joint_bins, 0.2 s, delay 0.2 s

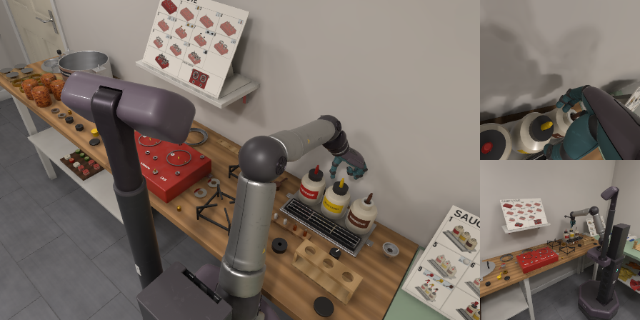R joints -25 25 -24 83 -23 51 61, 625 -1 196, 0 0 -100, 71 -71 0, 64, tips 15 8 124, 24 86 125, 7 86 125, -10 40 66, -21 39 60. Torso joints 615. Base. Camera -252 -216 942, 61 46 -65, 64 -77 5

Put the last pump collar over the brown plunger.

132 109 135 148 134 115 99 169 128 128 128 128 128 128 128 128 128 128 128 128 128 128 128 128 128 128 128
